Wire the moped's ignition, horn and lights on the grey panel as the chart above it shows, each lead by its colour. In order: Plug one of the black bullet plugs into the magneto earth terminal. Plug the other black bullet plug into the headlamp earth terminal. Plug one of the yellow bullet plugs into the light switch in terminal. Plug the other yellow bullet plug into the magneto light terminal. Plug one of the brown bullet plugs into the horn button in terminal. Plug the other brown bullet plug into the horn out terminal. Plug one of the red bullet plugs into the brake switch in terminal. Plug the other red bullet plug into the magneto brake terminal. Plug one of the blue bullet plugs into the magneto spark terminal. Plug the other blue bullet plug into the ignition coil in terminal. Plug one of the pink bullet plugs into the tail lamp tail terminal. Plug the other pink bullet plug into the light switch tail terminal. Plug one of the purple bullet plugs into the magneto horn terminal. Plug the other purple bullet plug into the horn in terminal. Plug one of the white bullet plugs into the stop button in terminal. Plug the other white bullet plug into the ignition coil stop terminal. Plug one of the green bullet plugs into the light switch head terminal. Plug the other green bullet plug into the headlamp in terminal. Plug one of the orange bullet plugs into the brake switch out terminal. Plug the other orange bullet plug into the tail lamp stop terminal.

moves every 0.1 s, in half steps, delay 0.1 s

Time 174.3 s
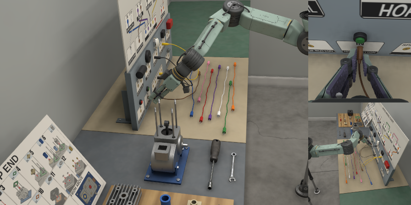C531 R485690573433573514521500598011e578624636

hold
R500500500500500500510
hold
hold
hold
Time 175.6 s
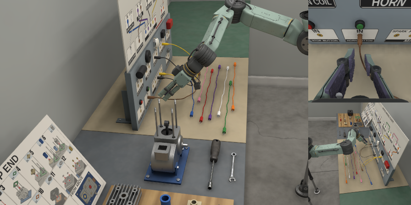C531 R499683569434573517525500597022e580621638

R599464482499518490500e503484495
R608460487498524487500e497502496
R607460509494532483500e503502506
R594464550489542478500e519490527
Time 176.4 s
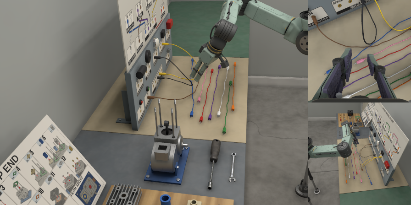C531 R535670585464588531567501574034e588616648

R537484632478556481500e574516582
R536482629477554483500e580518578
R536484629475554486500e591506571
R535482631475554488500e597502565
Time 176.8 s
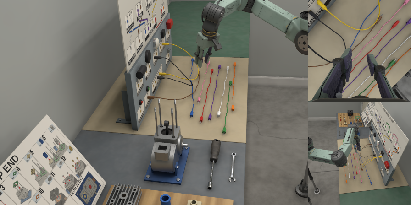C531 R543666614489597524592501539034e608620668

R530486628474554490500e597498556
R513496621473550494500e585496540
R496510614477546496500e561508529
R479522596482536499500e531522519
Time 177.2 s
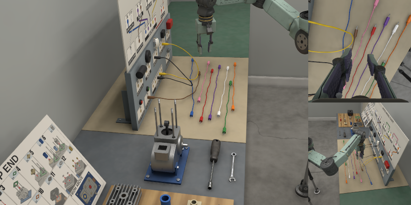C531 R547664637499600509600501507034e623619676

R469528572487526499500
R472522542493514501500
R483514523497508501500
hold
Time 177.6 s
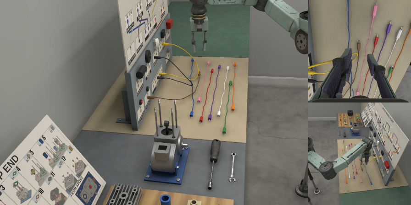C531 R542669650500600499599500490034e626625679

R496500503
hold
hold
R501500498
R501500498500500500486
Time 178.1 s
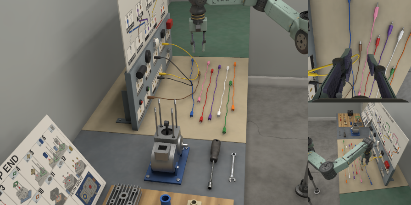C531 R541669651500600500599500490034e626625679

R503506490
R504512480
R510526457
R514538437
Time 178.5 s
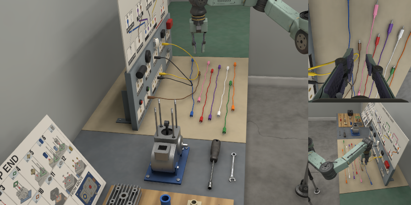C531 R542670649500600500599500490023e626625679

R517546425e488510498
R519550419
R518556430
R513566448500500500500
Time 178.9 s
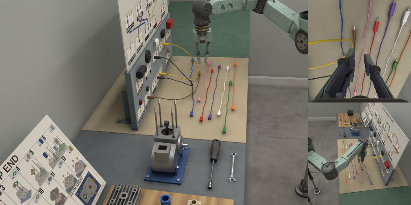C531 R545679634500600500599500490020e623627678

R502566483
R493558517e503526506
R486536547e512514507
R482516561
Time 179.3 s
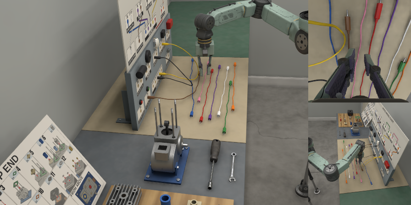C531 R546692630500600501599500490020e621633679

R480506565
R482508561
R487518543
R494526519
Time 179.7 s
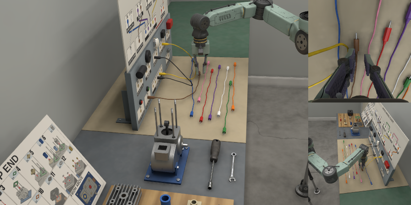C531 R542695642500600500599500490020e624636680

R497524505
R500514500
R499504493
R499500486
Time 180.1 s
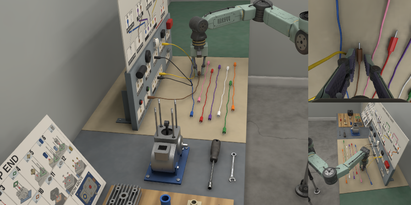C531 R541699645500600500599500490020e624638681

R498500487
hold
hold
hold
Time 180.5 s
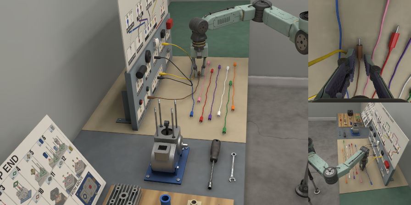C531 R541699643500600500599500490020e623638680

R502500501500498500480
hold
hold
hold
hold
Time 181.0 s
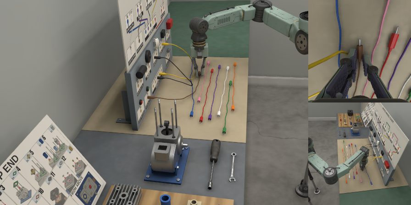C531 R541699643500600500600500491012e624639680

hold
hold
hold
R500492500
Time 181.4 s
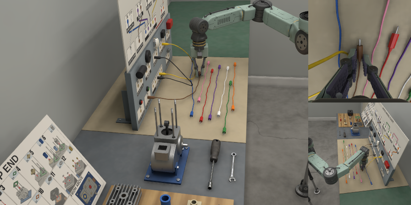C531 R541699643500600500600500491012e624639680

R501482498e501482498
R506464494501498498500
R511444488503494499500
R516428479504490500500
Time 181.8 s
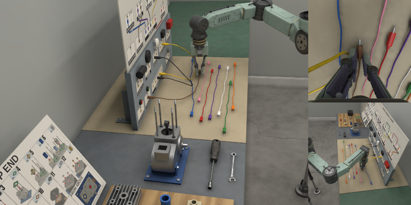C531 R542694642500600501600500491012e624634680

R521418475504488500500
R525412471505486498500e503448490
R526406466507482499500e502438485
R517402452512474500500
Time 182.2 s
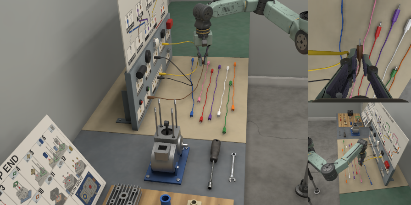C531 R546679638500600504600500499012e625627679

R504408438513464501500
R475430422520452502500
R448458412522444505500e421458440
R427480405525438509500
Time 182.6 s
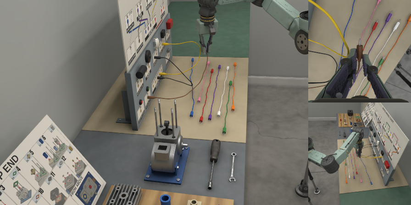C531 R546661625496599514597500524012e618615672

R421492404525436514500
R421498404521436516500e432492442
R416498403519436520500e441492442
R413500406517436523500e443512450
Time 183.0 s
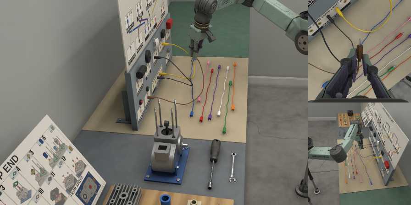C531 R529658603477594526573499568012e598610655

R410504414514436524500e442542461
R403516432511442522500
R401526457507452520500
R409532482505464516500
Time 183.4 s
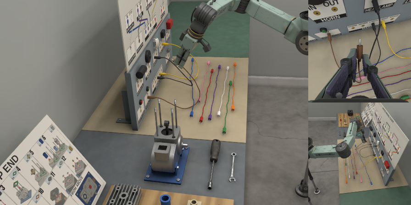C531 R510659587455587521540499592012e588618648

R428530502503476511500e488530500
R451524510501486507500e497520505
R472516510500492504500e501512507
R486508508
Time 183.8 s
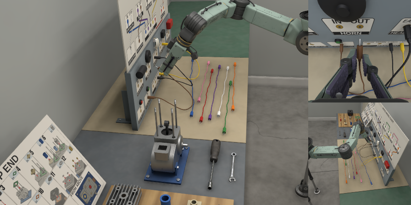C531 R498664586447583515525499597012e586622648

hold
hold
hold
hold
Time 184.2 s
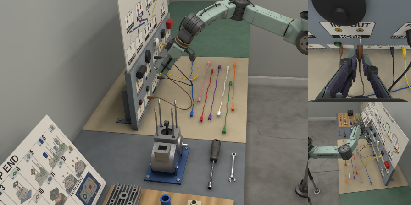C531 R496665587446583514524499597012e586623649

hold
hold
hold
hold
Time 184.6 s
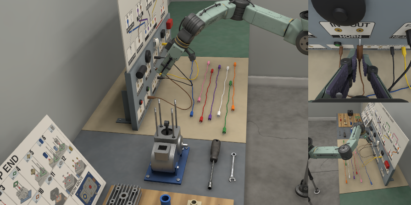C531 R496665587446583514524499597012e586623649

hold
hold
R487500502
R477498504
R475498504
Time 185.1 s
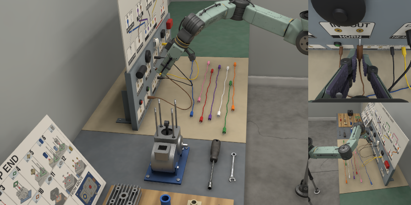C531 R495665587446583514524499597012e586623648

R479500505499500502500
R486500504
R492500502
R495498502
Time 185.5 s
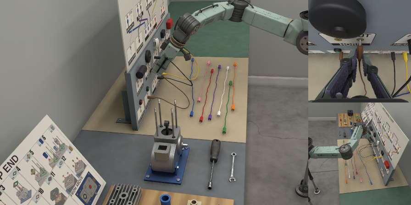C531 R491665588445583514524500597012e585624647

R497494501500498504500
R500490500501498510500
R503484499503498515500
R503480499505498516500
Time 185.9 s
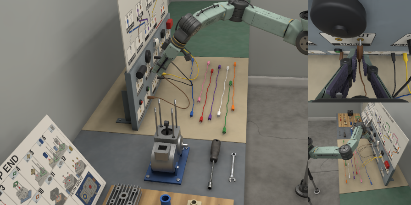C531 R492665588443581514523500597012e585624648

R502478501504496518500e514486512
R499480502504496518500
R497482501503498515500
R496488500
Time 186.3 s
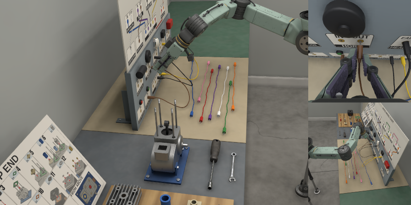C531 R492661588434574514521500598012e588622650

hold
R496494500500498504500
hold
hold
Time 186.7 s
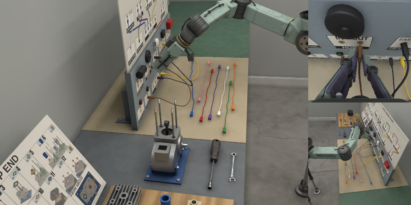C531 R492661588433573514521500598012e588622651

hold
hold
hold
hold
R491498500
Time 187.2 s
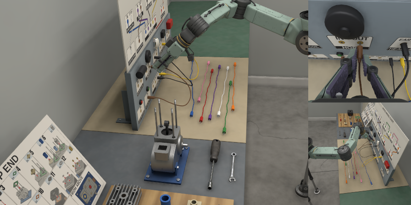C531 R492661588433573514521500598012e588622651

R487498502
R482500504
R482500504
R479500505
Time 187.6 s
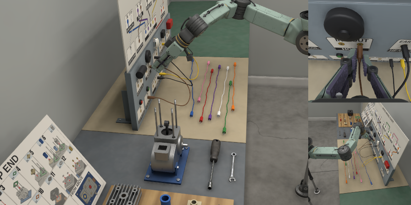C531 R491661589433573514521500598012e588622651

R477502505
hold
R485502503
hold
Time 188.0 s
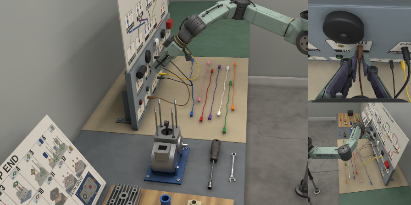C531 R490661589433573514521500598012e588623650

hold
R493500501
R500498500
R501498498
R501498498
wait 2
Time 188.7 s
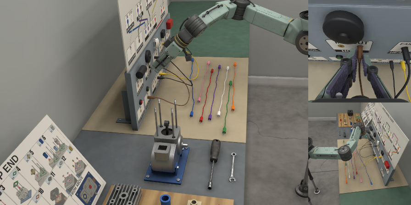C531 R490661589432572514521500598012e588623651

R501498498502500501510
hold
hold
hold
hold
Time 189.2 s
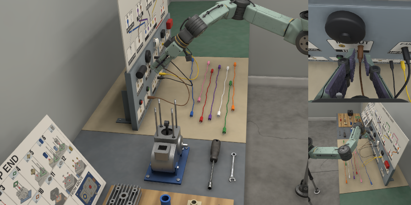C531 R490660588432572515521500598022e588623650

hold
R504498500
R510496499e507490504
R523490495498502499500e510482503
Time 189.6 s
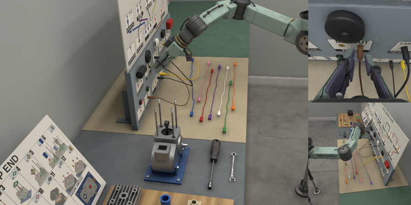C531 R491660589432572515521500598022e588623650

R542482491499504497500
R563476485498510495500
R580474483498520492500
R593482492494534485512
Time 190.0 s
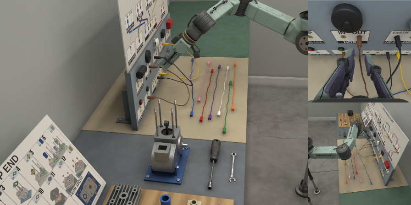C531 R503656586435574519528501596022e590617651

R603490516492548477500
R598504550488556473500
R590518582483562472500
R577528604480564475500
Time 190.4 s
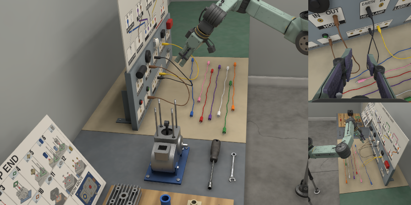C531 R521655592454583530556501583034e591615651

R571532612479564477500e553506557
R570534614478564478500e572490560
R570532614476564482500e579502564
R568534613474564485500e584518567
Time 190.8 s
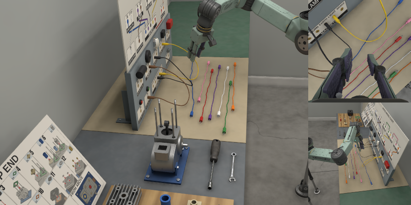C531 R535662614481593531586501550034e602617662

R566534612472562489500e599506561
R566534612471562491500e607512559
R565534609471560495500e609530556
R558540598473556499500e601546549
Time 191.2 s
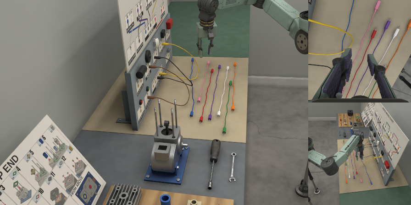C531 R549668637498599515600501508034e622619675

R549544582479546500500e587546537
R535540561486534501500e564540524
R522528539490520501500e541528513
R510516519496510500500e524510506
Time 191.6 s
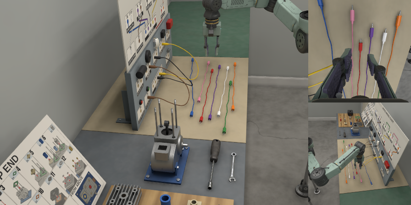C531 R558677652500600501598500478034e640628684

R503506506e506502501
hold
hold
hold
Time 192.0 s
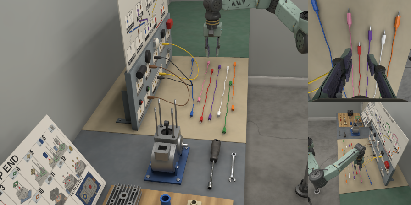C531 R559678654500600500597500475034e643630684

R498510495500500500486
R497524489
R495546479
R495562472500498500500
R495572472
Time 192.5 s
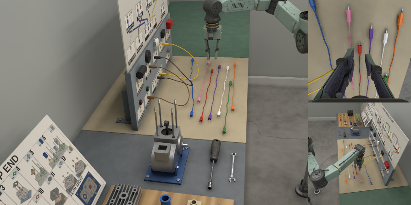C531 R558683652500600500597500475020e642632685

R494570478e492526502
R498556487e495520502
R500538496
R500518500
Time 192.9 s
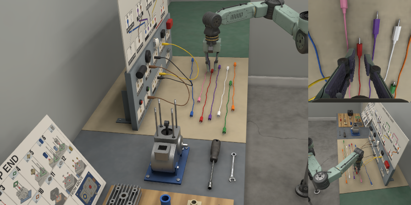C531 R558697647500600500597500476020e639638685

R499510502
hold
hold
R502500501500500500480
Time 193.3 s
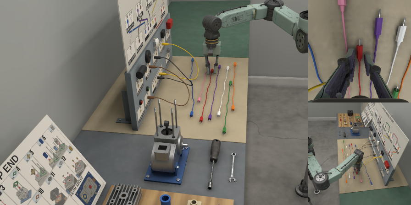C531 R557699647500600500597500476020e639640685

hold
R500500500
hold
hold
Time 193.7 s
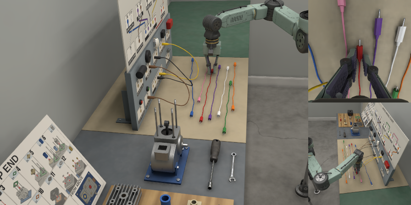C531 R557699647500600500597500476012e640640685

hold
hold
hold
hold
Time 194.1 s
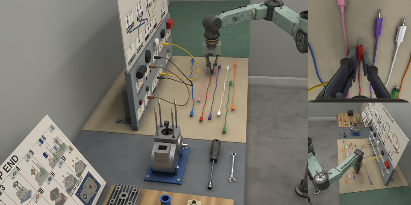C531 R557699647500600500597500476012e639640685

hold
R500492500
R500480500502498501500
R500456500502494501500
R499436502505486498500
